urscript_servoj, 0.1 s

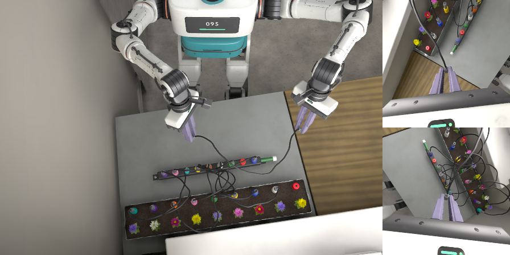R joints 122 10 -98 54 111 -92 -22, 590 -57 1073, 25 12 -96, 89 -41 18, 14. L joints 136 50 -116 86 110 -87 -12, 537 317 1038, 29 -3 -96, -66 -73 -18, 14. Torso joints 241. Base. Camera 919 28 2081, -33 -8 -94, -5 100 -6
servoj([2.1251, 0.1808, -1.7022, 0.9419, 1.9380, -1.6037, -0.3836]) # right
rq_move(227) # right
servoj([2.3673, 0.8688, -2.0291, 1.4990, 1.9186, -1.5160, -0.2055]) # left
rq_move(227) # left
set_torso([0.241])
set_base([0.000, 0.000, 0.0000])

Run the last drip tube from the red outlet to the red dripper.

servoj([2.0941, 0.1687, -1.6588, 0.9820, 1.9257, -1.4776, -0.2407]) # right
rq_move(255) # right
servoj([2.3450, 0.9271, -2.0029, 1.4677, 1.9095, -1.4305, -0.1942]) # left
rq_move(255) # left
set_base([0.000, 0.000, 0.0003])
